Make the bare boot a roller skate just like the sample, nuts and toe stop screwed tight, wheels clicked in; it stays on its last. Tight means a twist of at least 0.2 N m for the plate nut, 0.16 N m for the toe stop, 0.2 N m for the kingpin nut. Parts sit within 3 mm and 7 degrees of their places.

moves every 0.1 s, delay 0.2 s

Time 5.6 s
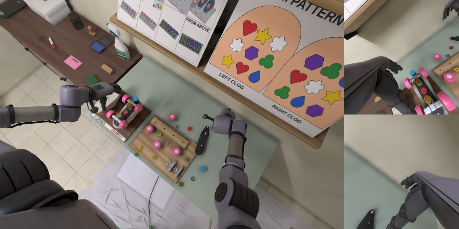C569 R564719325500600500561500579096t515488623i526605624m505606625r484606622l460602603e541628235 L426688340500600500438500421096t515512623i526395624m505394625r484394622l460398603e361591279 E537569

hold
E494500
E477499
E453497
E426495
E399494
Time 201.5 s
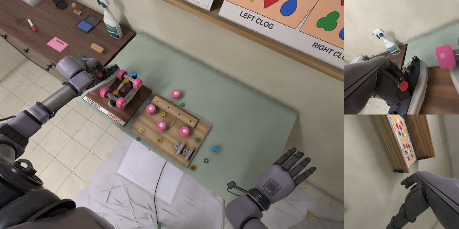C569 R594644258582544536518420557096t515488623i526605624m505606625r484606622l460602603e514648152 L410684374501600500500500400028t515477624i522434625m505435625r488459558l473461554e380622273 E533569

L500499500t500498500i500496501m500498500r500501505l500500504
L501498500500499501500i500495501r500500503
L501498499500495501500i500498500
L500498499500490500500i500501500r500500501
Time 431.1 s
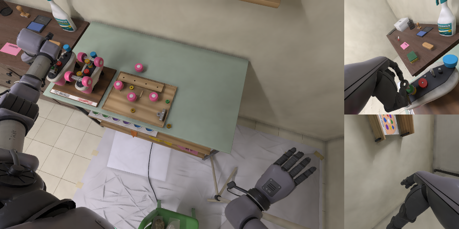C569 R592643260582544536518420557096t515488623i526605624m505606625r484606622l460602603e513647153 L346673384500600500593500464009t515471608i522440610m505456564r488458558l472461552e387613294 E533569

L501500500
hold
hold
L499502499500501500500
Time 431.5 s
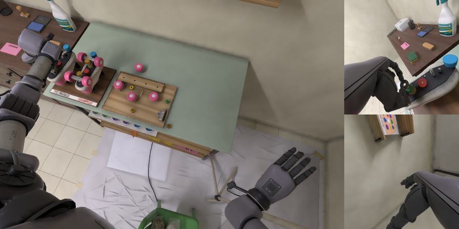C569 R592643260582544536518420557096t515488623i526605624m505606625r484606622l460602603e513647153 L346673383500600500593500464009t515472609i522441610m505456564r488458558l472461552e387613294 E533569

L499504498
L499505498
L499506499
L500505500
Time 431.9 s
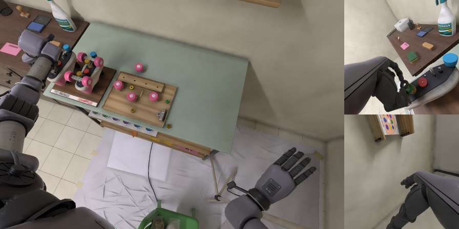C569 R592643260582544536518420557096t515488623i526605624m505606625r484606622l460602603e513647153 L346674383500600500593500463009t515472609i522441610m505456564r488458558l472461552e387614293 E533569

L500505500
L500506500
L500506500
L500505500
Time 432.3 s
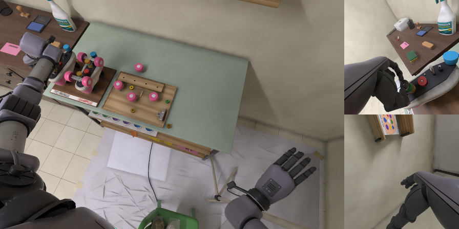C569 R592643260582544536518420557096t515488623i526605624m505606625r484606622l460602603e513647153 L346676383500600500593500463009t515472609i522441610m505456564r488458558l472461552e389614294 E533569

L500505500
L500504500
hold
hold
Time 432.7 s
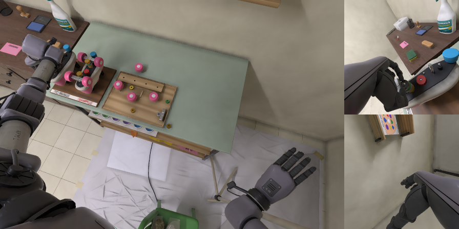C569 R592643260582544536518420557096t515488623i526605624m505606625r484606622l460602603e513647153 L346679383500600500593500463009t515472609i522441610m505456564r488458558l472461552e391615295 E533569

Lt501496498i500503498
Lt500498499i500501499
Lt500501500i500499500
hold
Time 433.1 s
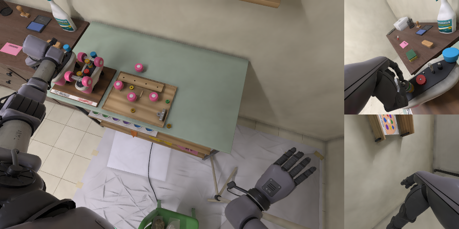C569 R592643260582544536518420557096t515488623i526605624m505606625r484606622l460602603e513647153 L346679383500600500593500463009t515472609i522440610m505456564r488458558l472461552e391615295 E533569

Lt500502500i500499500
Lt500503500i500497500m500500502r500500501l500500501
Lt500504500i500495500
Lt501506500i501492500m500501504r500501504l500501503
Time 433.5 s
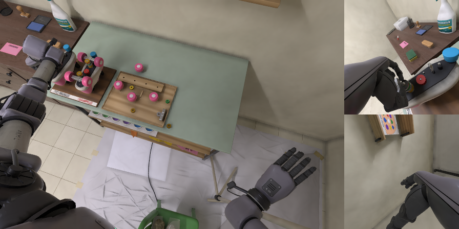C569 R592643260582544536518420557096t515488623i526605624m505606625r484606622l460602603e513647153 L346679383500600500593500463011t515473609i522439610m505456564r488458558l472461552e391615295 E533569

Lt501504500m500501505r500501505l500501504
Lt500502500m500500506r500501505l500501504
Lt500499500m500500505r500501504l500501504
Lt500498500m500500504
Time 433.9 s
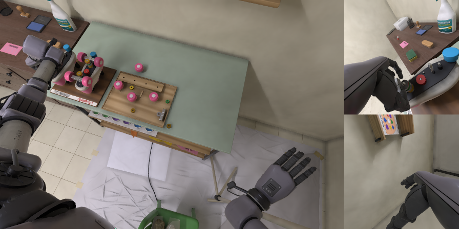C569 R592643260582544536518420557096t515488623i526605624m505606625r484606622l460602603e513647153 L346679383500600500593500463019t516478609i523432610m505457569r489459562l473462556e391615295 E533569

L500499500
L501493500r500500501
L501485499500501499500
L508478496
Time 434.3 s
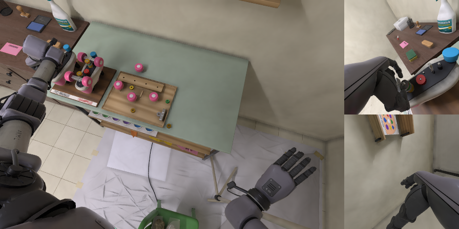C569 R592643260582544536518420557096t515488623i526605624m505606625r484606622l460602603e513647153 L346678383500600500593500463018t516477609i523431610m505457574r489460565l473463559e390615294 E533569

L519476492500501500500
L536483485500502500500
L549494478499503499500
L555501474499503499500
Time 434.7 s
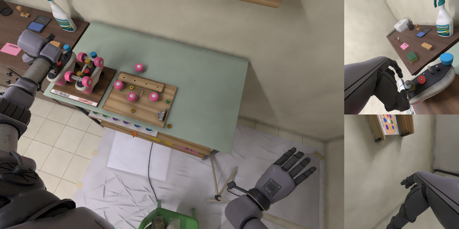C569 R592643260582544536518420557096t515488623i526605624m505606625r484606622l460602603e513647153 L352669380499600501592501461018t516476609i523431610m505457574r489460566l473463559e377609286 E533569

L557501474499503499500
L557500475499503499500
L557501475499503499500
L557502475499503499500
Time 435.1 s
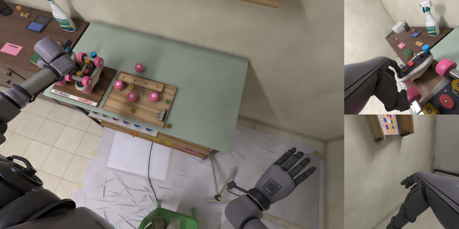C569 R592643260582544536518420557096t515488623i526605624m505606625r484606622l460602603e513647153 L375669369499600501590501457018t516476609i523431610m505457574r489460566l473463559e372608280 E533569

L557503475499503499500
L556508476
L554515477500502500500
L551525478500503500500
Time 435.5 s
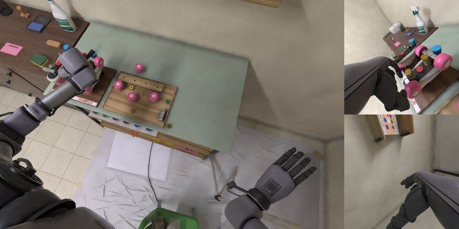C569 R592643260582544536518420557096t515488623i526605624m505606625r484606622l460602603e513647153 L400669358500600500589500454018t516476609i523431610m505457574r489460566l473463559e384627273 E533569

L548533479500503500500
L544539482500503500500
L541543483500503500500
L538543483500503500500
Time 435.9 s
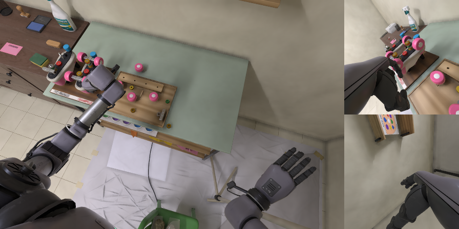C569 R592643260582544536518420557096t515488623i526605624m505606625r484606622l460602603e513647153 L421681349500600500587500450018t516476609i523431610m505457574r489460566l473463559e410646261 E533569

L538543482500503499500
L533538485
L527531488500502500500
L519521492
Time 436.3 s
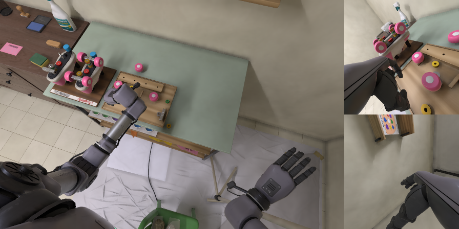C569 R592643260582544536518420557096t515488623i526605624m505606625r484606622l460602603e513647153 L438700341500600500584500446018t516476609i523431610m505457574r489460566l473463559e429652252 E533569

L512515494
L506508497
hold
hold
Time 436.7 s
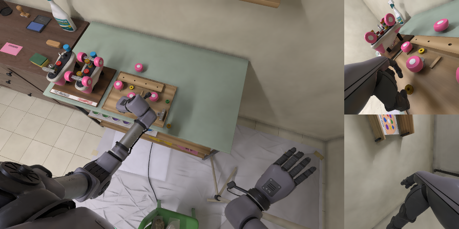C569 R592643260582544536518420557096t515488623i526605624m505606625r484606622l460602603e513647153 L446709338500600499584500445018t516476609i523431610m505457574r489460566l473463559e435652249 E533569

hold
L499505499t500501500i500499500
L499510499
L499513499501500500500i500499500
